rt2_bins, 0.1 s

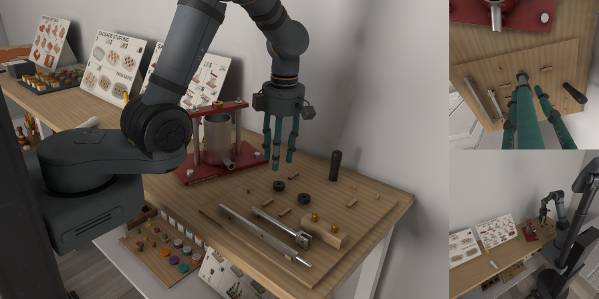R 498 -154 99, -1 0 -100, 87 50 -1, 50. Base. Camera -152 -612 546, 62 62 -47, 71 -71 0

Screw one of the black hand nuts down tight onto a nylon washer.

0 128 125 119 129 128 127 155 128 128 128
